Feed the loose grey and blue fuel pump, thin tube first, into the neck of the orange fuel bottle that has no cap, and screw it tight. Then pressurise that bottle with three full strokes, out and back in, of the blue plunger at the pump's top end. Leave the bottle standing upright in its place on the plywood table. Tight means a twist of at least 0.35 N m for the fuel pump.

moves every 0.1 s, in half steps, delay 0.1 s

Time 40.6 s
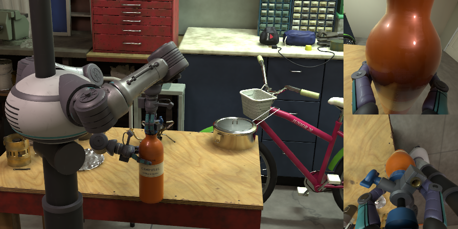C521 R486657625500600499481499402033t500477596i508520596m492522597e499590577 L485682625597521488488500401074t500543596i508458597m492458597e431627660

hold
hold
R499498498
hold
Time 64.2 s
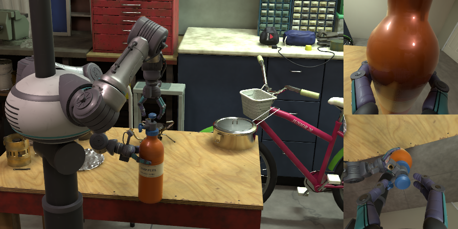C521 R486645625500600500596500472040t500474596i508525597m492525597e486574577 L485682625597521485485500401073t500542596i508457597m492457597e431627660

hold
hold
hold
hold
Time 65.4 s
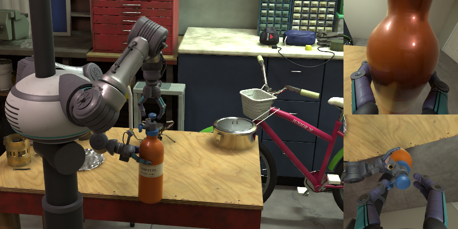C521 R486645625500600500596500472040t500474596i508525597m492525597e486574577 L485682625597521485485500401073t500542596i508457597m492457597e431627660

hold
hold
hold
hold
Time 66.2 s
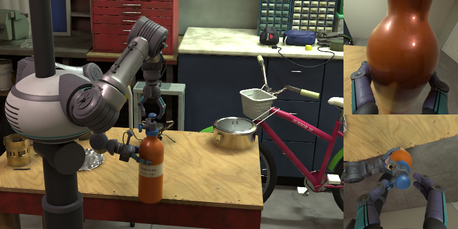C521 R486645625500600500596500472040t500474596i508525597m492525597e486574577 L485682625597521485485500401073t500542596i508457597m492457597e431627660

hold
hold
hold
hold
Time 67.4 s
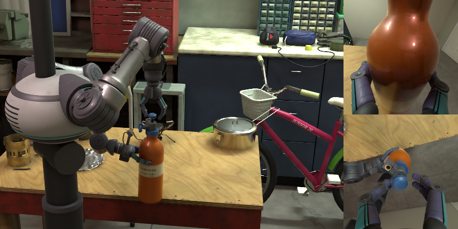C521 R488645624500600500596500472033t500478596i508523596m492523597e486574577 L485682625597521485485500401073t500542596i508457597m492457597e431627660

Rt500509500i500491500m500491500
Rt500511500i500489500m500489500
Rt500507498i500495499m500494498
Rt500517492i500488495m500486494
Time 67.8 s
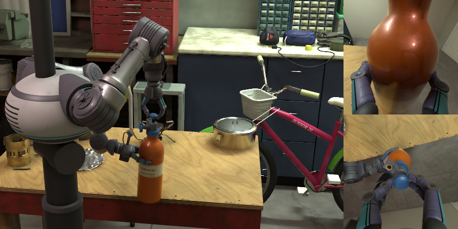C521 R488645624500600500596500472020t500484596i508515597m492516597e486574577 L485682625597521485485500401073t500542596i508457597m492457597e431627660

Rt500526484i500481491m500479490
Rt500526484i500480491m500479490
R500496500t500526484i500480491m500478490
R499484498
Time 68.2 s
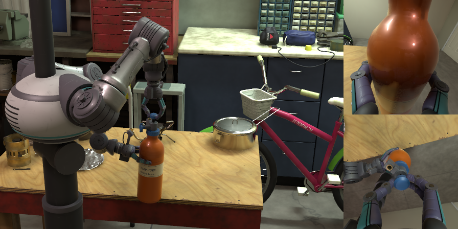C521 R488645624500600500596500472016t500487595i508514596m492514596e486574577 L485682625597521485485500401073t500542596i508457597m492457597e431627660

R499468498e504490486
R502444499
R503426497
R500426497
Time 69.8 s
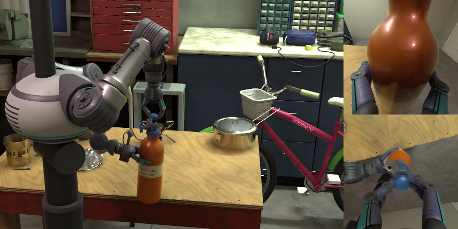C521 R488646624500600500596500472016t500487595i508513596m492515596e487575577 L485682625597521485485500401073t500542596i508457597m492457597e431627660

R500458497
R502434496
R502422496
R502428499
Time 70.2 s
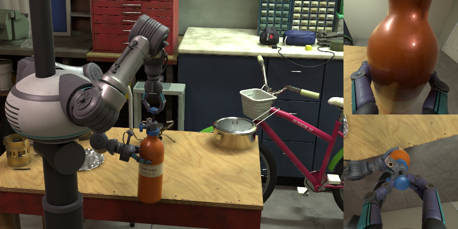C521 R488639624500600500596500472016t500487595i508513596m492514596e486571574 L485682625597521485485500401073t500542596i508457597m492457597e431627660

R502440499
R500462497
R499486498
R498508501e508506501
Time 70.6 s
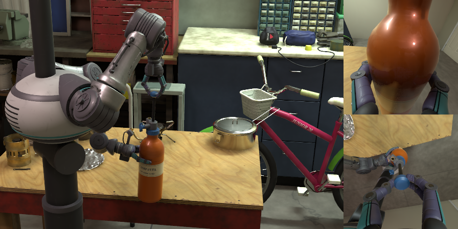C521 R488627624500600500596500472016t500487595i508513596m492514596e484567571 L486681625597520485485500401073t500542596i508457597m492457597e431627660

R498528501
R497554500
R497574500
R497580500
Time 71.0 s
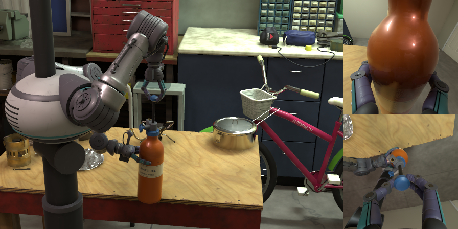C521 R488633624500600500596500472016t500487595i508513596m492514596e486569572 L485682625597521485485500401073t500542596i508457597m492457597e431627660

R497574500
R497550500
R497520500
R499486498
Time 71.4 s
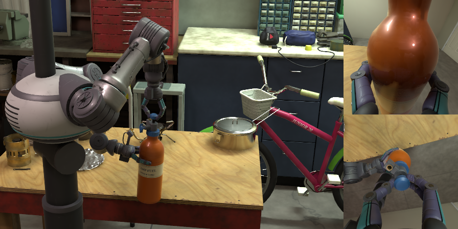C521 R488646624500600500596500472015t500487595i508513596m492514596e487574577 L485682625597521485485500401073t500542596i508457597m492457597e431627660

R500458497
R502434496e502478475
R502422496
R500426497
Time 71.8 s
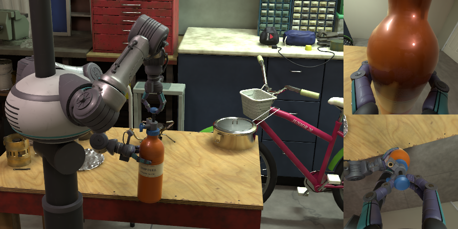C521 R488639624500600500596500472016t500487595i508513596m492514596e486571574 L485682625597521485485500401073t500542596i508457597m492457597e431627660

R500440497
R500464500
hold
R500508500
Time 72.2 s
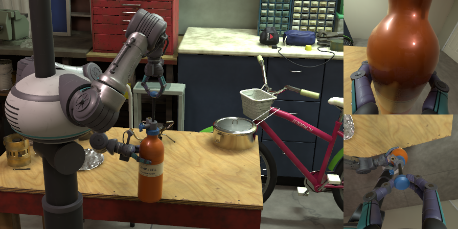C521 R488627624500600500596500472016t500487595i508513596m492514596e485568571 L485681625597520485485500401073t500542596i508457597m492457597e431627660

R499528498
R497554500
R496574501
R496580501
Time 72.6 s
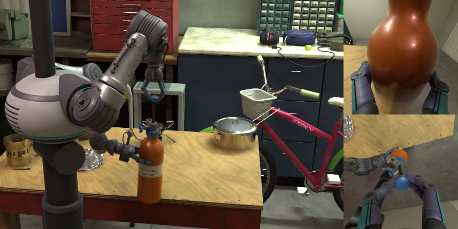C521 R488633624500600500596500472016t500487595i508513596m492514596e485569572 L485682625597521485485500401073t500542596i508457597m492457597e431627660

R497574500e512532524
R496550498t500525486
R497524500
R499512498
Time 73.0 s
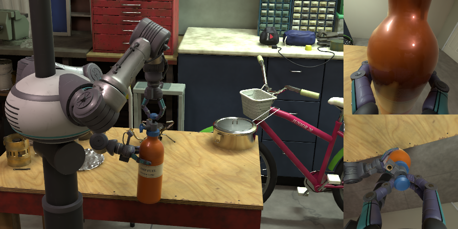C521 R488646624500600500596500472015t500487595i508513596m492514596e487575577 L485682625597521485485500401073t500542596i508457597m492457597e431627660

hold
Lt500466497i500528500m500528500
hold
hold
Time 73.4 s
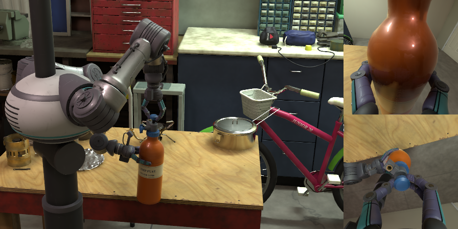C521 R488647624500600500596500472015t500487595i508513596m492514596e487575577 L485682625597521485485500401073t500542596i508457597m492457597e431627660

hold
hold
hold
hold
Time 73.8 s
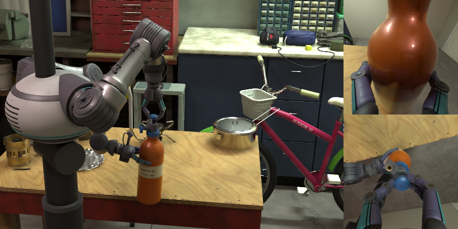C521 R488647624500600500596500472015t500487595i508513596m492514596e487575577 L485682625597521485485500401073t500542596i508457597m492457597e431627660

hold
hold
hold
hold
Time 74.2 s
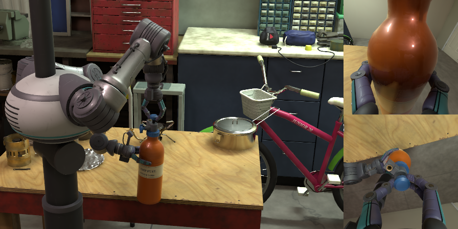C521 R488647624500600500596500472015t500487595i508513596m492514596e487575577 L485682625597521485485500401073t500542596i508457597m492457597e431627660

hold
hold
hold
hold
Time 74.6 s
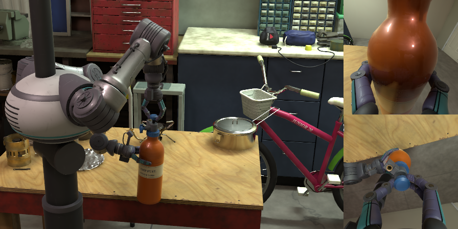C521 R488647624500600500596500472015t500487595i508513596m492514596e487575577 L485682625597521485485500401073t500542596i508457597m492457597e431627660

hold
hold
hold
hold
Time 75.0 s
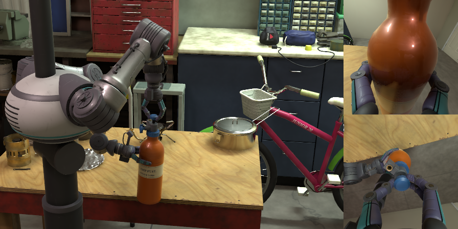C521 R488647624500600500596500472015t500487595i508513596m492514596e487575577 L485682625597521485485500401073t500542596i508457597m492457597e431627660

hold
hold
hold
hold
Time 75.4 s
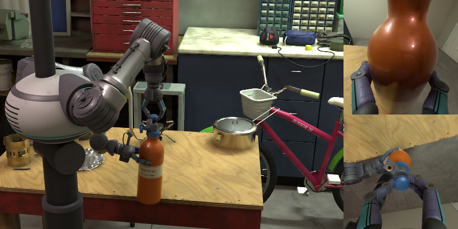C521 R488647624500600500596500472015t500487595i508513596m492514596e487575577 L485682625597521485485500401073t500542596i508457597m492457597e431627660

hold
R497506497t500516493i500487495m500485495
R497500497t500503499i500497499m500497499
R499500498t500499500i500501500m500501500
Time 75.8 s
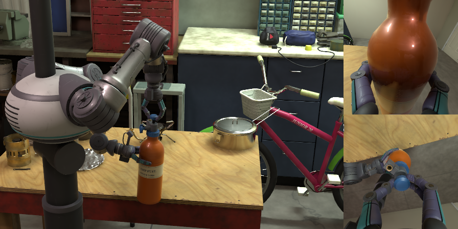C521 R488647624500600500596500472016t500487595i508513596m492514596e487575577 L485682625597521485485500401073t500542596i508457597m492457597e431627660

R499500498t500501500i500499500m500499500
R499498498t500501500i500499500m500499500
R499492498t500501500i500501500m500501500
R499474498t500498500i500503500m500503500
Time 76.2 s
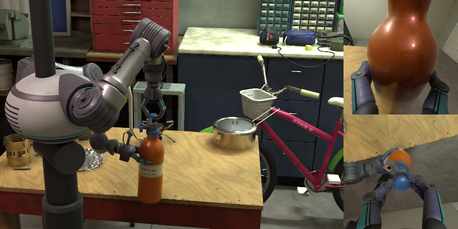C521 R488646624500600500596500472019t500484596i508515596m492516597e487574577 L485682625597521485485500401073t500542596i508457597m492457597e431627660

R502454493t500499499i500502500m500502500
R513444473t500496499i500504500m500504500
R525444447t500498500i500502500m500501500 L500498503
R536462422t500495501i500505500m500504500 L505496515500494500500
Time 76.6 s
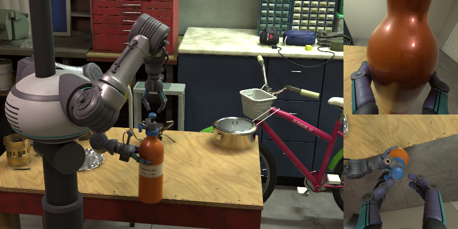C521 R489638622500600500596500472024t500482595i508518596m492518597e487570572 L485682625597521485485500401073t500542596i508457597m492457597e431627660

R542482408t500497501i500502500m500502500e529476414 L509492532500486500500
R542492411t500494500i500505500m500505500 L518494558500476500500
R535494425t500498500i500502500m500502500 L524496580500470497500
R525496447t500495500i500505500m500505500 L526498588500466497500
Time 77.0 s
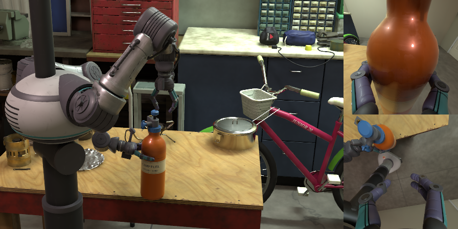C521 R497633604500600500596501472032t500478596i508521596m492522597e492564555 L488681633598521495495500400073t500542596i508457597m492457597e430626661

R514498467t500493500i500507500m500507500 L526498588499466498500
R505498485500500500500t500490500i500510500m500510500 L526498588500466500500
Rt500491500i500510500m500510500 L526496588502466499500
R499500498 L528496587500464497500
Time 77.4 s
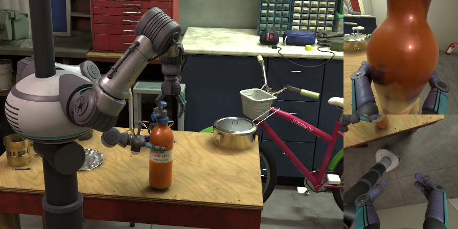C521 R501632596500600500596501472047t500470596i508529596m492529597e493563547 L494681652596520519520500402073t500542596i508457597m492457597e429626662

L528498587499464498500
L528498587499466498500
L525498584502468499500
L519506565502474499500
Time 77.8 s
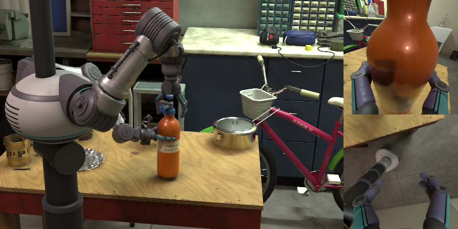C521 R501632596499600500596501472059t500465596i508535596m492535597e493563547 L500681672588518543544499410073t500542596i508457597m492457597e431628660

L514516541500482500500
L507518520
L501516504500498500500
L499510498
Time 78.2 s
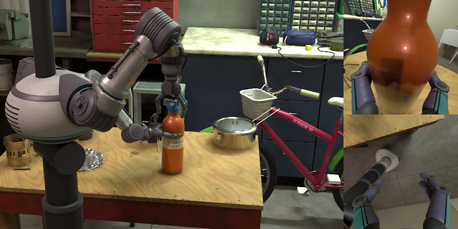C521 R501632596499600500596501472059t500464596i508535596m492535597e493563547 L503684683581518555557499418073t500542596i508457597m492457597e434633656

L499508498
hold
hold
R501500502
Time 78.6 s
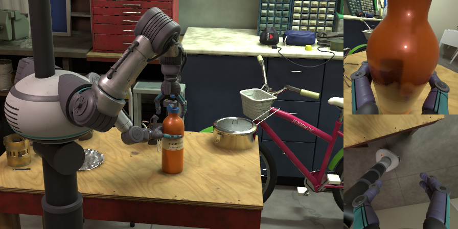C521 R501632595500600500596501472059t500464596i508535596m492535597e493563547 L503685683581517556557499418073t500542596i508457597m492457597e434634655

hold
hold
hold
hold
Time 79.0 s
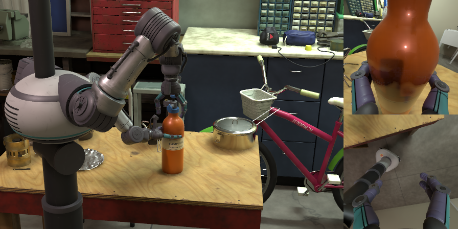C521 R501632595500600500596501472059t500464596i508535596m492535597e493563547 L503685683581517556557499418073t500542596i508457597m492457597e434634655

R503500503
hold
hold
hold
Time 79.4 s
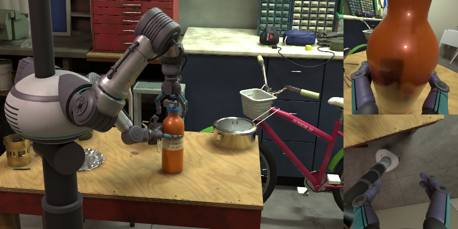C521 R501632596500600500596501472059t500464596i508535596m492535597e493563547 L503685683581517556557499418073t500542596i508457597m492457597e434634655

hold
hold
hold
hold
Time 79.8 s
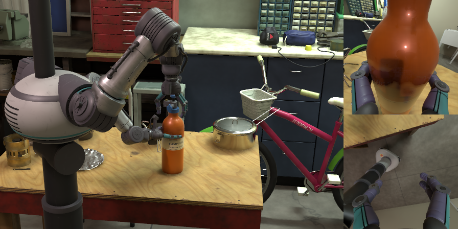C521 R501632596500600500596501472059t500464596i508535596m492535597e493563547 L503685683581517556557499418073t500542596i508457597m492457597e434634655

L500498500500500500500
hold
hold
hold
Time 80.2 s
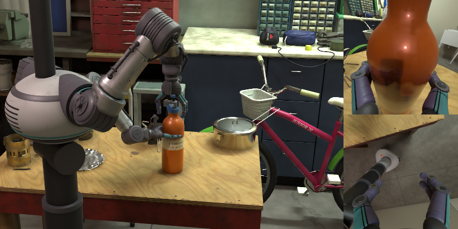C521 R501632596499600500596501472059t500464596i508535596m492535597e493563547 L503685683581517556557499418073t500542596i508457597m492457597e434634655

hold
hold
L500498500
hold
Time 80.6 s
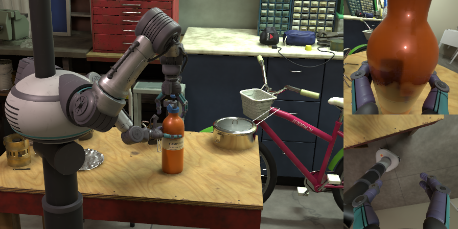C521 R501632596500600500596501472059t500464596i508535596m492535597e493563547 L503685683581517556557499418073t500542596i508457597m492457597e434634655

hold
hold
hold
hold
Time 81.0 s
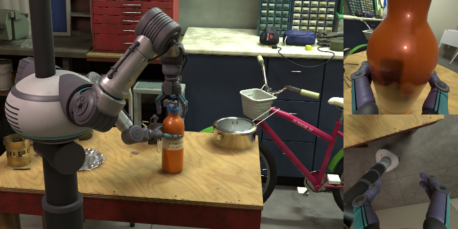C521 R501632596499600500596501472059t500464596i508535596m492535597e493563547 L503685683581517556557499418073t500542596i508457597m492457597e434634655

hold
hold
hold
Lt500479501i500517502m500517502
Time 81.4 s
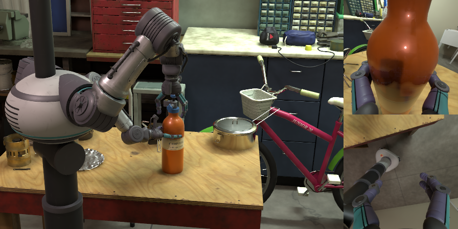C521 R501632596499600500596501472059t500464596i508535596m492535597e493563547 L503685683581517556557499418073t500542596i508457597m492457597e434634655

Lt500496501i500503501m500503501
Lt500501500i500499500m500499500
hold
Lt500500501i500499500m500499500
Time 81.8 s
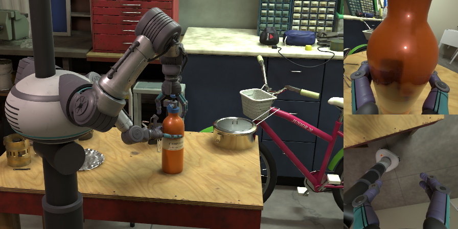C521 R501632596500600500596501472059t500464596i508535596m492535597e493563547 L503685683581517556557499418076t500544596i508456597m492456597e434634655

Lt500500501
Lt500503500i500496500m500496500
Lt500507499i500496500
hold
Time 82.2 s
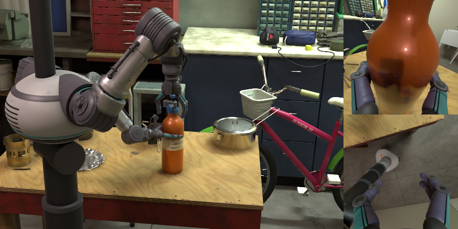C521 R501632596500600500596501472059t500464596i508535596m492535597e493563547 L503685683581517556557499418081t500546596i508454596m492454597e434634655

Lt500503500
Lt500499500
Lt500498501
hold
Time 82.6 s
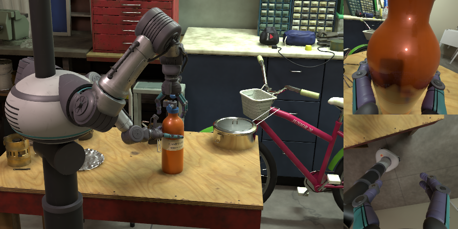C521 R501632596500600500596501472059t500464596i508535596m492535597e493563547 L503685683581517556557499418083t500551595i508451596m492451597e434634655

hold
hold
hold
hold
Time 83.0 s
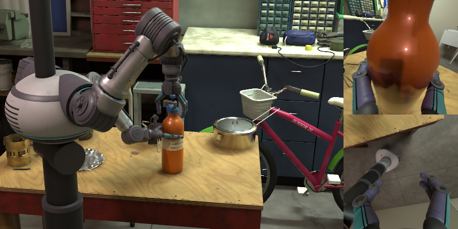C521 R501632596500600500596501472059t500464596i508535596m492535597e493563547 L503685683581517556557499418083t500550596i508451596m492451597e434634655

hold
L485500489498500501500
L468500478
L450488466
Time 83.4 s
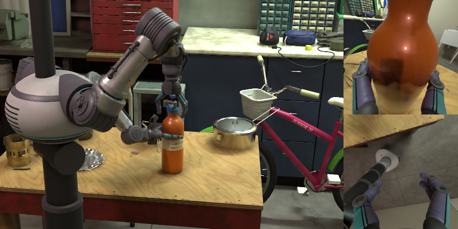C521 R501632596499600500596501472059t500464596i508535596m492535597e493563547 L502685682581518556557499418083t500550596i508451596m492451597e433633656

L439476457
L435464455
L438458456
L445458460
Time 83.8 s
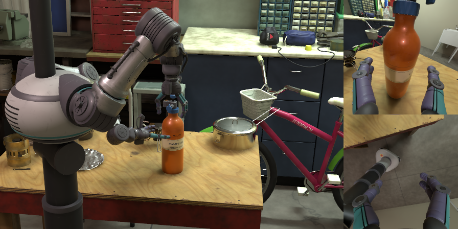C521 R501632596499600500596501472059t500464596i508535596m492535597e493563547 L490681674581518556557499418083t500550596i508451596m492451597e427627663

L453464467
L466474476
L480484486
L492492494
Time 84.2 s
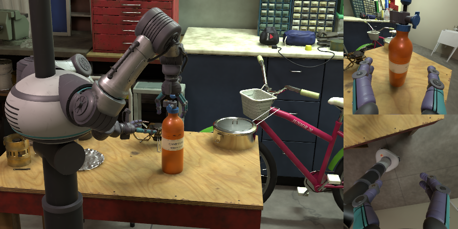C521 R501632596500600500596501472059t500464596i508535596m492535597e493563547 L479673666581518556557499418083t500550596i508451596m492451597e421622667

hold
hold
hold
hold
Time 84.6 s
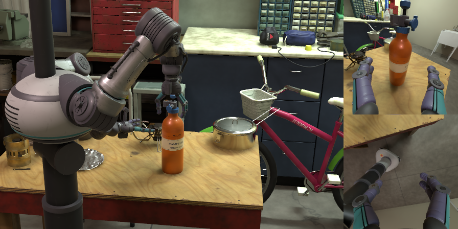C521 R501632596500600500596501472059t500464596i508535596m492535597e493563547 L478672666581518556557499418083t500550596i508451596m492451597e420621668

hold
hold
hold
hold
